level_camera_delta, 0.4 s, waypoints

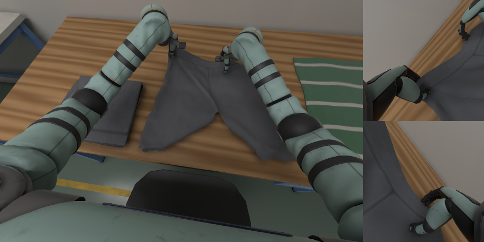R 175 489 496, 0 100 0, -3 0 100, 54, tips 12 6 104, 18 73 105, 3 73 105. L -44 429 500, 0 100 0, -23 0 -97, 0, tips 13 -37 102, 15 -50 105, 3 -48 104. Base. Head 8 55. Camera 1302, -2 91 42, 100 2 0

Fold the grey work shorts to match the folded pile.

R500502500500500500468t502525496i499484498m500491499 L500500500t504476487i502519491m501507496 B500500500
